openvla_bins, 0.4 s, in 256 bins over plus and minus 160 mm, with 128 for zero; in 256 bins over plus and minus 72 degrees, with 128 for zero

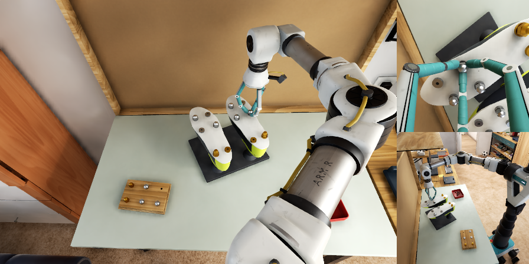R 200 -80 895, 7 61 79, -72 58 -39, 13, tips 0 -13 199, 11 7 199, -11 6 199. Camera 852, -7 -61 -79

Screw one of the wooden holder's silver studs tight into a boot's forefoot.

128 128 128 133 178 192 1 128 130 128 126 127 127 130 127 128
